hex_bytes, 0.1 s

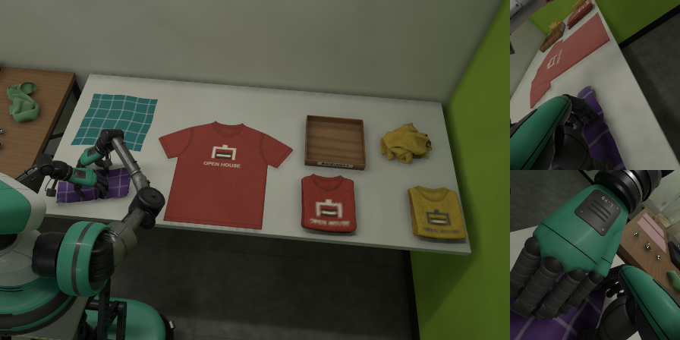R -587 1446 979, -2 100 -1, -99 -2 -15, 64, tips 14 7 124, 21 86 125, 4 86 126, -12 87 122, -28 89 109. L -577 1447 884, 2 100 1, -99 2 -15, 64, tips 15 -7 124, 21 -86 125, 4 -86 125, -13 -87 122, -28 -89 109. Base. Camera 2262, 2 82 57, 100 -2 0

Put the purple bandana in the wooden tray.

80080080080080080055A800800800800800800800800800800800800800800800800800800800800800548800800800800800800800800800800800800800800800800800800
